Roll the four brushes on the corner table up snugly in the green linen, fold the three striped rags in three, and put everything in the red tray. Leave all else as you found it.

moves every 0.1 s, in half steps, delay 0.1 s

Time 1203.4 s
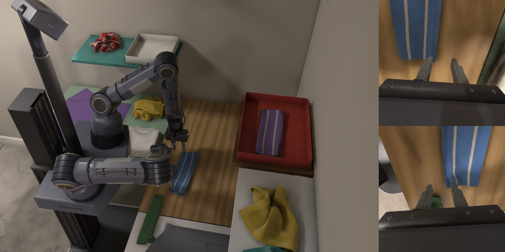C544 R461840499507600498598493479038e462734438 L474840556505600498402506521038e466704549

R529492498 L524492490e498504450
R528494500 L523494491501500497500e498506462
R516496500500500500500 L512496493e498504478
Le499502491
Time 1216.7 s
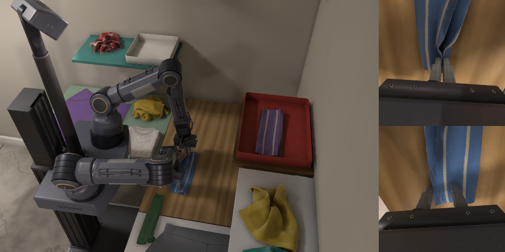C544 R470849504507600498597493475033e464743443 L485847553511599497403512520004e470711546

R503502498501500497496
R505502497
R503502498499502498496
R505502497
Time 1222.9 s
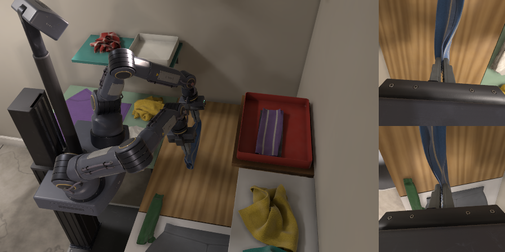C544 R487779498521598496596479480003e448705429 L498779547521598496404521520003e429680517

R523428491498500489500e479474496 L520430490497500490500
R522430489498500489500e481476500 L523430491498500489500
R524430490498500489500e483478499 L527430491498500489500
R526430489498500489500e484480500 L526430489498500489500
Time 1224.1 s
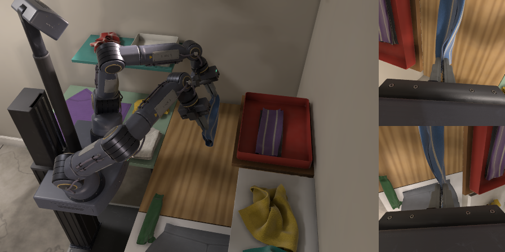C544 R507736491542591493589458481003e439693431 L517736541542591491411542519003e419675519

R538442489498498485500 L538442489498500485500
R539442488498500485500 L540442490498500485500
R542446488500500484500 L542448488496500486500
R545452489500498484500 L544454487496500486500
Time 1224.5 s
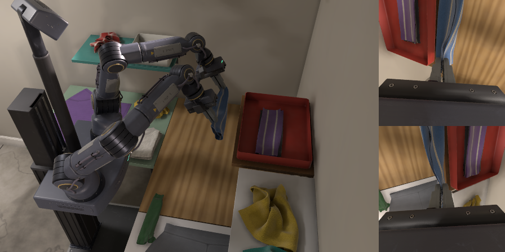C544 R515724489551586492584449482003e437691433 L526724538550586489416551518003e421675520

R548464487498498485500e512510509 L547464488498500485500
R551476488499498487500e518516510 L553474487498500485500
R557488486500500488500 L557486486497500488500
R564492487499500491500 L564492487497500490500
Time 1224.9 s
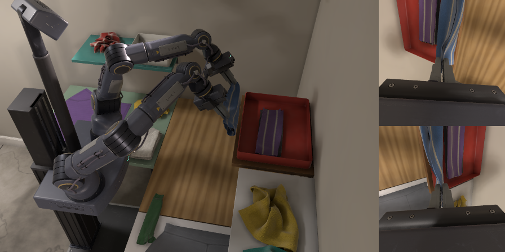C544 R526718486559580493579441484003e439692435 L537718536558580488422560517003e426677521

R571496485498500492500 L571496485498500492500
R576498482498500492500 L577496484499500494500
R578496483499500491500 L578496483500500493500
R578498483499500491500 L576498482499500491500
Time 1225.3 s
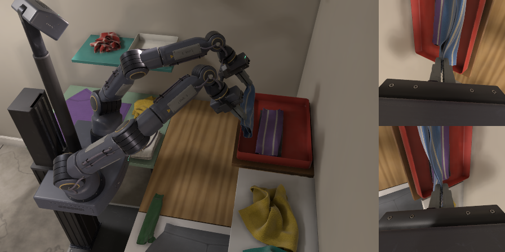C544 R542717483563577492576436484003e445697442 L553717532562577487424563516003e439683522

R577504484498500489500 L576504482497500488500
R574510483498500485500 L575510485495500484500
R570516484499498482500 L572518484496500481500
R562522483499498482500 L563522485497500483500
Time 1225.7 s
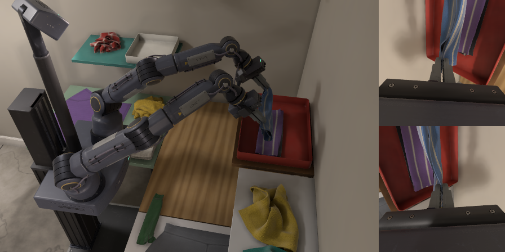C544 R559719479569572491570430485003e451705454 L570719529569571486430570514003e452693524

R547522488499498487500 L546520486497500488500
R533522492499498491500 L533520492498500492500
R523522495500498493500 L525522494499500494500
R519522493501498495500 L520522495499500494500
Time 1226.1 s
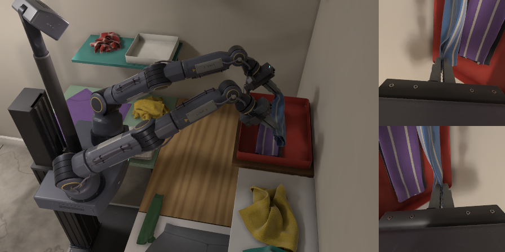C544 R569724477575565492564425487003e455713459 L580724527574566484436575513003e459700526

R515522493501498495500 L516518492499500494500
R511516495501498495500 L511514495500500496500
R504508495 L505508497501500497500
hold
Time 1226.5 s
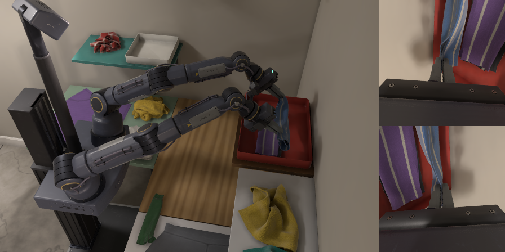C544 R574728476578563494562422487003e456716458 L583728526576563484438578513003e461704526

hold
L496498500
hold
hold
R492500498 L496498500
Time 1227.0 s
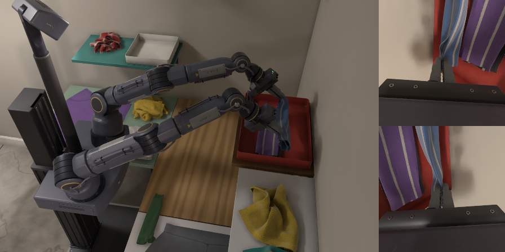C544 R574728476578563494562422487003e457716458 L584729526576563484438578513003e462704526

hold
hold
R493498500
hold
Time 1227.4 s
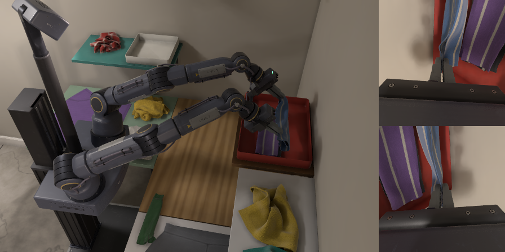C544 R573729476578563494562422487003e456716456 L584728526576563484438578513003e462704526

hold
hold
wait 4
R496510498 L497508499501500502500
R496520498501500502500 L497518499
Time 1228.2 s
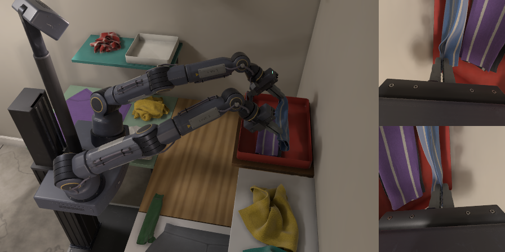C544 R573729476578563494562422487003e456715455 L584729526576563484438578513003e462704526

R498526497502500503500 L499526498500500504500
R496526500501500506500 L498524497500500504500
R491522501501500506500 L494520501501500506500
R488518503502500508500 L489518502502500508500
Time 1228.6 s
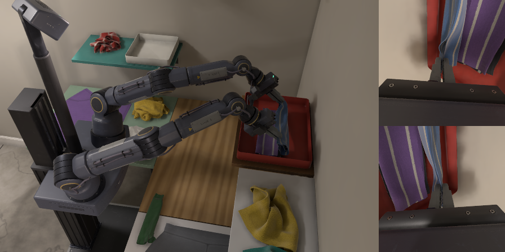C544 R573735476575566494564425486003e457717454 L584734526574566484436575513003e463706525

R484516500502500508500 L485516502502500508500
R482516501502500511500 L482516501502500508500
R479514501502500511500 L480512502502500511500
R479514504502498511500 L480512502503500512500
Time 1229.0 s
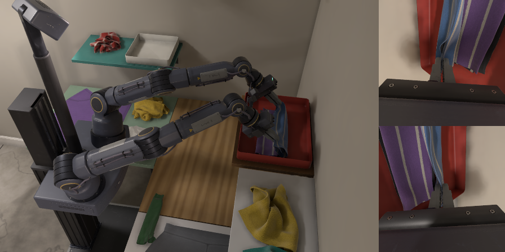C544 R571738477571571495569430485003e457717454 L581738526570570485431571515003e463706525

R478512502502500511500 L479514504503500512500
R478512502503500512500 L479512501502500511500
R477510505503500512500 L479508504502500511500
R479510504503500510500 L481506504503500510500
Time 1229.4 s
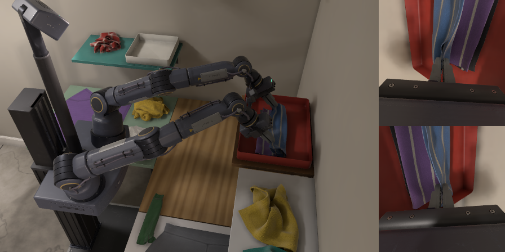C544 R567741477564576497575436484003e457718455 L578741527563576487425564516003e463707525

R479508504502500508500 L481506504503500510500
R481506500501500509500 L482508501502500511500
R482506501501500509500 L482506501501500509500
R483506503502500508500 L486506504502500508500
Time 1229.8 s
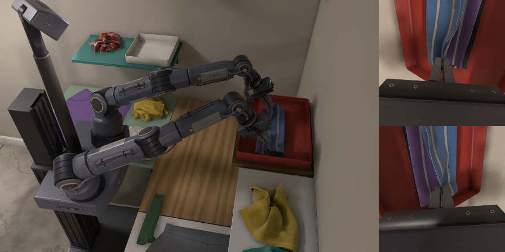C544 R564743478559581498579441484003e457718456 L575743528557581488421558517003e464707525

R487502498501500506500 L489502502
hold
R493500500500500500500
hold
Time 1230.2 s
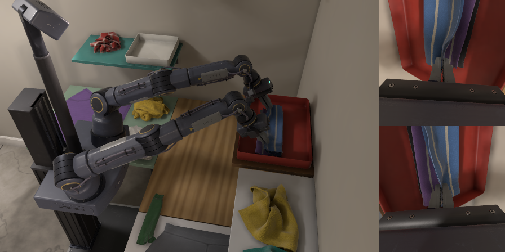C544 R563744479556583499581444483003e458719459 L573744528555583489419556517003e464707525

hold
R496498500
hold
hold
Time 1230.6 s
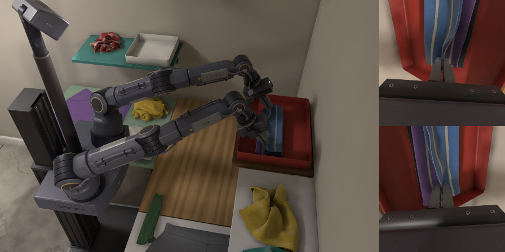C544 R563744478556583499581444483003e457718458 L573743528555583489419556517003e464707525

hold
hold
R490500499 L493498500499500503500
R486500499500500500510 L488498500500500504510
R487496498500500500506e500502477 L488496500500500504506
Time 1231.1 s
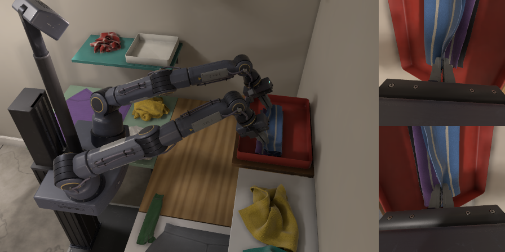C544 R562744479556583498581444483003e457718457 L573743528554583489418555517003e464707526

R490496499502500499516e505504490 L491494501501500502515
R491496501 L494496501501500502500
R493494500500500500500 L493496500
R493494500
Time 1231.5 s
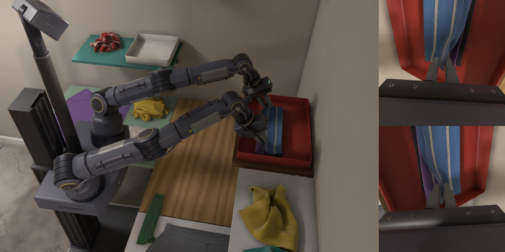C544 R561743479557582499581444483017e457717452 L572743528552585489417553517009e464707526

R491498501 L493496500
R487500498499500503500 L489498502500500504500
R484500500500500504500 L483498503502500508500
R481500504501500506500 L481500504503500510500
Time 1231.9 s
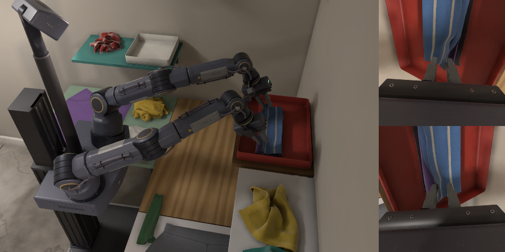C544 R560743479555583499582445483019e457716452 L571742529551586489416552518018e464707526

R480498502501500506500 L480498502501500509500
R480498502501500506500 L480498502501500509500
R480498502501500506500 L480498502501500509500
R480498502501500506500 L480500502503500510500
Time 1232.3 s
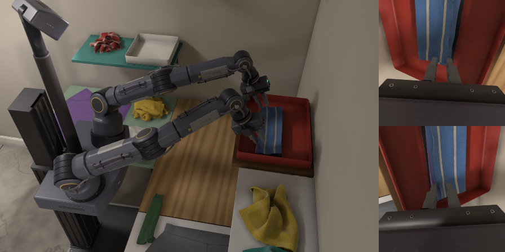C544 R557743480552586499584449482019e457715451 L567742529545589490413546518018e464707528

R480498502501500506500 L483500503503500510500
R480498502501500506500 L482500501501500509500
R480498502501500506503 L480498502501500509503
R482492501 L480490502
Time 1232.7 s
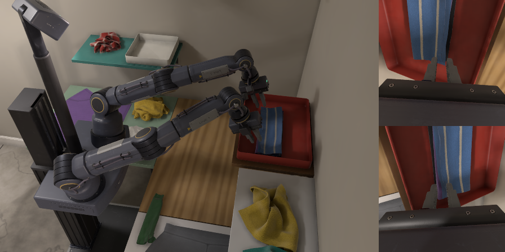C544 R553743480547588500587453482019e456714451 L564743530538592492410539519018e466708529

R484486500501500502505 L485486502500500500505
R484484500 L485482502501500497500
R487482501500500500510 L487480501500500496511
R493474500500500496500 L491474501498500492500
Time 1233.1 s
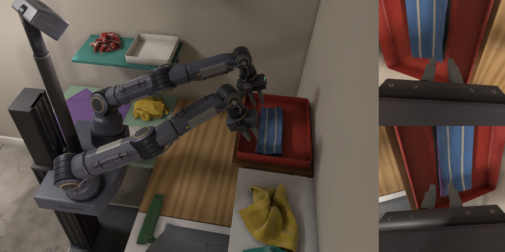C544 R551740481546589501587455482030e455713450 L562740531538592492410539519029e464706528

R496468500499500491506 L496468500498500489506
R497464499499500491500 L497464499499500487500
R498466497498500492500 L499464498497500488500
R497478499 L499478498498500492500
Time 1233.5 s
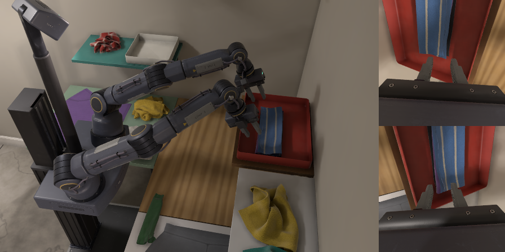C544 R551733481551586500585450482036e454710449 L561733530545589491413546518035e460701526

hold
hold
L497498499
R491498501 L491496501
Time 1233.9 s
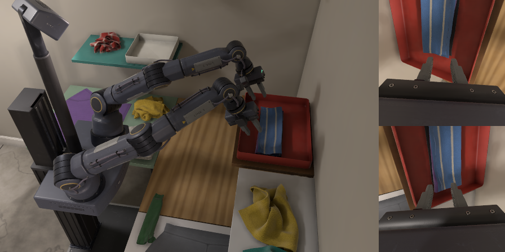C544 R551732481552586499584449482036e453709450 L562732530547588490414548518035e458700526

R464494498 L467494504e471472487
R432490497498502504500e477472432 L439490507501500502500
R406486492496502505500 L413488506
R399488496497502507500 L406490510502500503500
